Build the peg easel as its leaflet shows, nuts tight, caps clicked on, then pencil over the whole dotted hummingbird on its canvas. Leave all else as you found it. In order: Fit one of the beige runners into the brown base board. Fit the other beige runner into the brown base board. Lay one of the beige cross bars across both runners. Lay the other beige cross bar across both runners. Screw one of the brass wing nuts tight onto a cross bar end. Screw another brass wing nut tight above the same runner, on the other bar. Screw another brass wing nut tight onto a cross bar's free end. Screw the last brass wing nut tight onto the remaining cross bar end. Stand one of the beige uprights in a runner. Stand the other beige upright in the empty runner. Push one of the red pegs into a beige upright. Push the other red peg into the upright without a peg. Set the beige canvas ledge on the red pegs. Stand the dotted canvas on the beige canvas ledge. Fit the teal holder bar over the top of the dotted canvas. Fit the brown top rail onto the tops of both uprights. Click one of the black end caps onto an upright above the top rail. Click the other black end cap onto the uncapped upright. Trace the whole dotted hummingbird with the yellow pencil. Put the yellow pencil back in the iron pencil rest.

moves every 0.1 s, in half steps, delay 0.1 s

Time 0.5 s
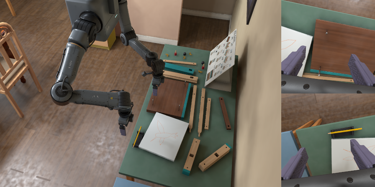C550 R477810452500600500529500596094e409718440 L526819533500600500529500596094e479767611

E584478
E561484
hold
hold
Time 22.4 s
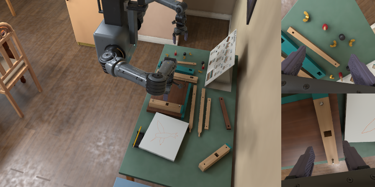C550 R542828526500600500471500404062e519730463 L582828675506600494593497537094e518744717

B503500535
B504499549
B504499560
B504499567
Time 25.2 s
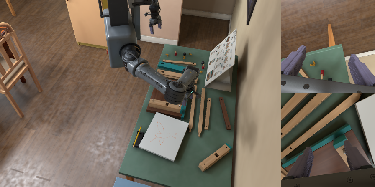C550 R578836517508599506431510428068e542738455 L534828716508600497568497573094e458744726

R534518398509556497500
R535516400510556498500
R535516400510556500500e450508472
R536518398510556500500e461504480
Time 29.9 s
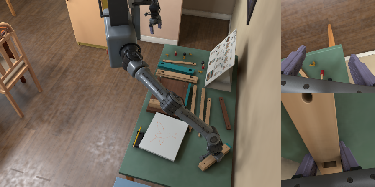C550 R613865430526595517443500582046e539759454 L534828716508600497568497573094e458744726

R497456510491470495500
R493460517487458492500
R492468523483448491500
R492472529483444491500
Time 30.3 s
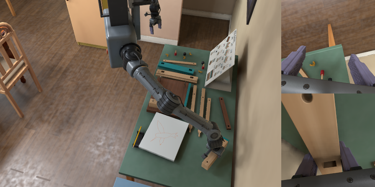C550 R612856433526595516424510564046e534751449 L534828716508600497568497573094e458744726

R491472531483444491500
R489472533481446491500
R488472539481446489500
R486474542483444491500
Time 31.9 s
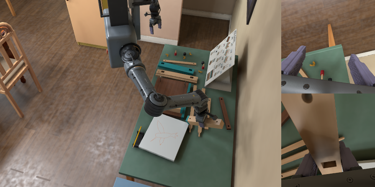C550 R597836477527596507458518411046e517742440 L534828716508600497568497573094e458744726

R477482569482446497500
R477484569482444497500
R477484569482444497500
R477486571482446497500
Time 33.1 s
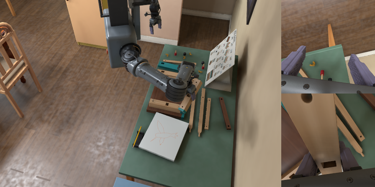C550 R582829524528596501575478437046e543735456 L534828716508600497568497573094e458744726

R477496569482446501500e565476579
R478498567480446501500e562470584
R478496565480444501500e554474585
R478498563482444501500e544482581
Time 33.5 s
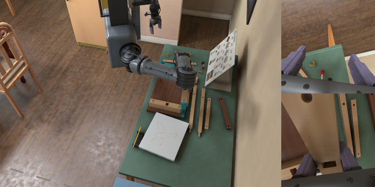C550 R577828539529596498593472477046e557730472 L534828716508600497568497573094e458743726

R478500563482446501500e540486583
R481502562482446501500e535492588
R481502560482446501500e528492583
R481504558481444503500e522494580
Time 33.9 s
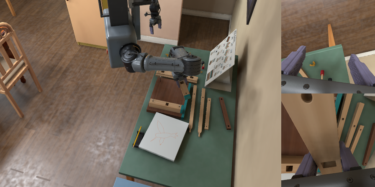C550 R572829553529596496594472522046e566727491 L534828716508600497568497573094e458744726

R482504554481444503500e515480589
R482506552481446503500e508468594
R482508550481446503500
R485510546481446503500
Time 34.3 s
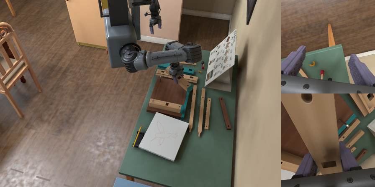C550 R568830564529595494576481562046e570723511 L534828716508600497568497573094e458744726

R485510544479446503500
R486512542479446503500
R486516542481448503500
R483528546487462504500
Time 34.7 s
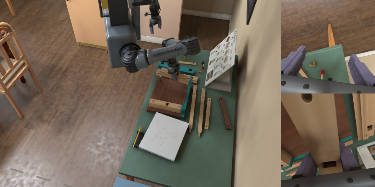C550 R565833574530595491544494590046e570723527 L534828716508600497568497573094e458744726

R482538552493478503500
R488526537498490502500
R496508514
hold
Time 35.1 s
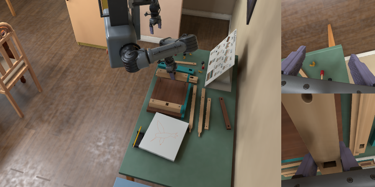C550 R562839583529595491530500595046e570728539 L534828716508600497568497573094e458744726

hold
hold
R500498500498500500500
R502500498
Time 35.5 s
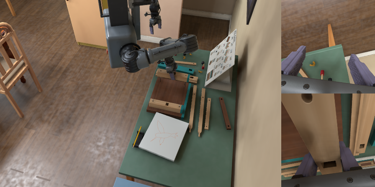C550 R562839583529595491530500595046e570728539 L534828716508600497568497573094e458744726

R502504498500498498500
R502510500
R500518500
R500526500
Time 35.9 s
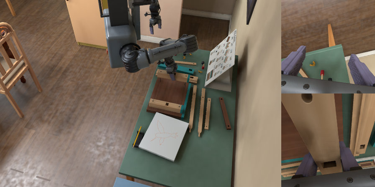C550 R562841582530595491529500596046e570729539 L534828716508600497568497573094e458744726

R500536500
R500542500
R500546500
R500544500
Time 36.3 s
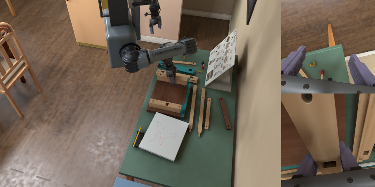C550 R562850582530595491529500596046e570735541 L534828716508600497568497573094e458744726

R500538500
R500526500
R500514498
R500506500
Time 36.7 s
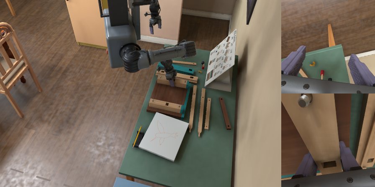C550 R562857582530595491529500596046e570742542 L534828716508600497568497573094e458744726

hold
hold
hold
R500500500498500500516
hold
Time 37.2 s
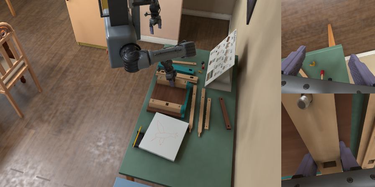C550 R562858582530595491529500596046e570742542 L534828716508600497568497573094e458744726

R500500500500500498500
hold
hold
hold
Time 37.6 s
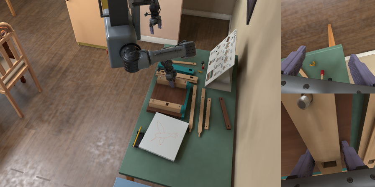C550 R562858582530595491529500596062e570742543 L534829716508600497568497573094e458744726

R500494500
R496486501
R490468502
R483450506
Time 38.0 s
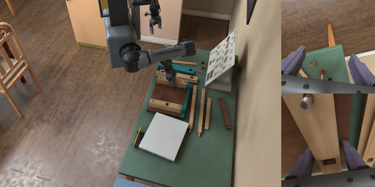C550 R561856583531595491529500596062e570741543 L534828716508600497568497573094e458744726

R492442497502508502500e500452490
R507444481508524503500
R530452460514538504500
R552464439515548506500
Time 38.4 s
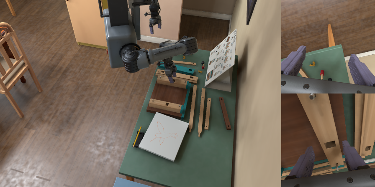C550 R561844580528596492540496592062e570732539 L534828716508600497568497573094e458744726

R564474427515550506471
R568482423515548506500
R568488421513544506500
R571494420511542506500
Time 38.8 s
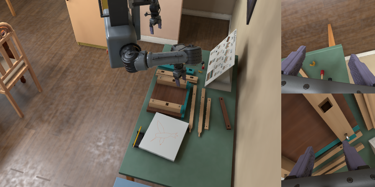C550 R575838564520598494571490570056e571728513 L534828716508600497568497573094e458744726

R571500420509542505500
R571504420509540505500
R570508422507540505500e477528424
R570512422507540507500
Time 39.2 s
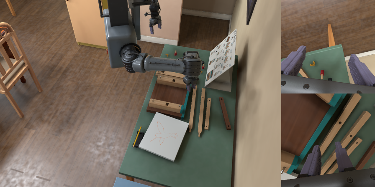C550 R591839547514599496589489544033e567729492 L534828716508600497568497573094e458744726

R568518421507542507500
R570522422507544507500
R566530423507546507500
R563538429505550507500
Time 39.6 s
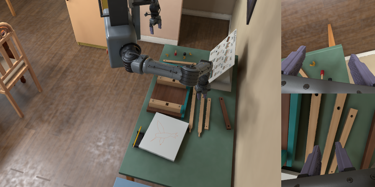C550 R606843529507600498599493512033e563735481 L534829716508600497568497573094e458744726

R556542440505550509500
R541540456503542509500
R525530471501530504500
R510514487
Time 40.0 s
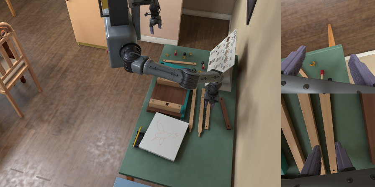C550 R617852517500600499597500478033e564743482 L534828716508600497568497573094e458744726

hold
hold
hold
R500510502500500500500
R500522502
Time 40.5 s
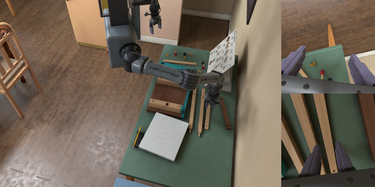C550 R617852516500600500597500474033e564744483 L534828716508600497568497573094e458744726

R500540502
R500554500
R498554500502500500500
R498544502
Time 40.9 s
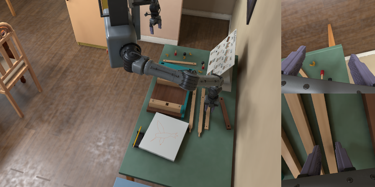C550 R617861516500600500597500474033e565749485 L534828716508600497568497573094e458744726

R500530500
R502516500
R500506500
hold
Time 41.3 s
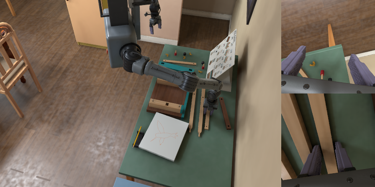C550 R617868517500600500597500474033e565754487 L534828716508600497568497573094e458744726

R500500498500500500467
hold
hold
hold
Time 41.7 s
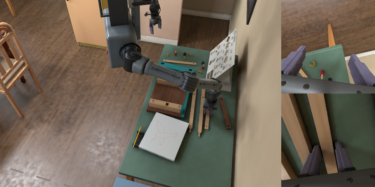C550 R617868516500600500597500474033e565754487 L534828716508600497568497573094e458744726

hold
hold
hold
hold
R500488502
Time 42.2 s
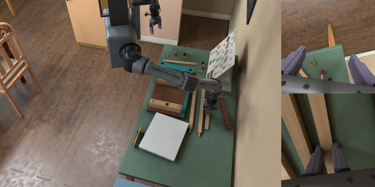C550 R617868516500600500597500474023e565754487 L534828716508600497568497573094e458744726

R498474502
R491456507
R478444515
R459438530500502500500
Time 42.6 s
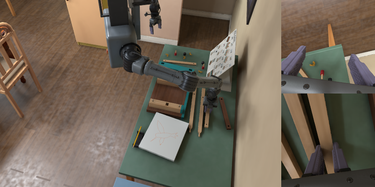C550 R616861518500600500597500474023e565750485 L534828716508600497568497573094e458744726

R439440543
R426446552500502500500e489464478 Le500502500
R421452555
R419460557500502502500
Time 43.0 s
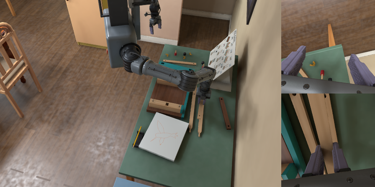C550 R602848527501600500596499473023e562742478 L534829716508600497568497573094e458744726

R418468559500502502500
R416478560
R416484560500502502500
R428492552
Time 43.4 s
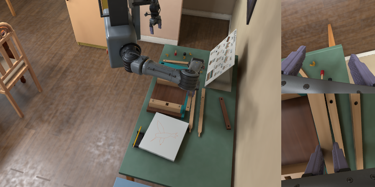C550 R584842540500600500596500472023e562739478 L534828716508600497568497573094e458744726

R445496540500502500500
R468498522
hold
hold
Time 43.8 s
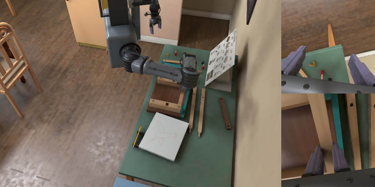C550 R574841547501600500596499471023e564740482 L534828716508600497568497573094e458744726

hold
R500504502
R500508502
R500512502
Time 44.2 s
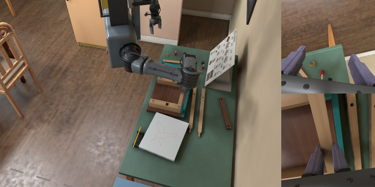C550 R574841548500600500596500471023e564740482 L534828716508600497568497573094e458744726

R500516502
R500518500
R500518500
R500518500
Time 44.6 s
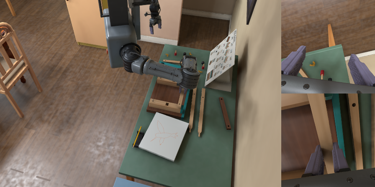C550 R574845548500600500596500471023e564742483 L534828716508600497568497573094e458744726

R500518500
R500514500
R500508500
hold
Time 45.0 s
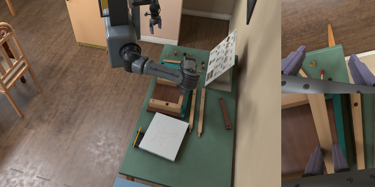C550 R574848548500600500596500471023e565744484 L534828716508600497568497573094e458744726

hold
R500502500500500500519 L515508480500494500500
R500500498 L533516456500490502460
R500488498 L548524436499486504460
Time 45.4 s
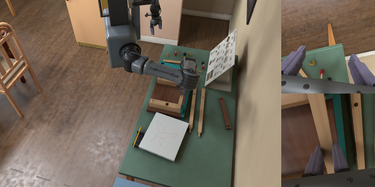C550 R574848548500600500596500471023e564745483 L536830713508600497566497575094e460744726

R500474498e499478494 L556528425499482504460
R501456490500504500500 L561530420499480504500
R500448476500510500500 L561530420499480504467
R498458443500522500500 L561530420500480502500
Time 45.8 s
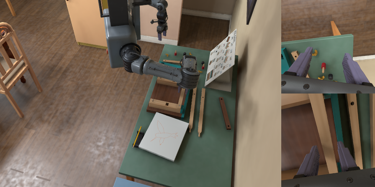C550 R574841546500600500595500469042e564741482 L549836697505600498555499584059e479744726

R495476410502534500500 L561530420500480502500
R494484394502542498500 L559530418499480504500
R494486392500544498500 L559530420499480504500
R496488394502542500500e417498419 L560530422502480502500e598514450
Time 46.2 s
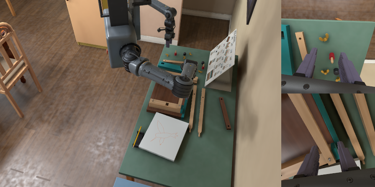C550 R573836527502600501583499445042e552738465 L562843679503600498542500591048e501747721

R496488394502542500500e410498424 L562530422502480502500
R496486392502542498500 L563530420500480502500
R494486392500542498500 L558530422499480504500
R493488396502542500500 L548524434502484502500
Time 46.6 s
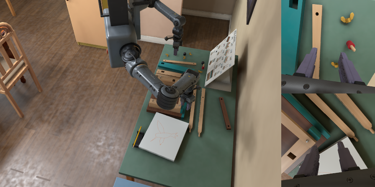C550 R572833503503600503561500421042e532739448 L576849662501600499527500596048e522751708

R496486394502542500500 L538518451502488502500
R496486394502542498500 L520510475
R495488398502542498500
R494490416502536500500
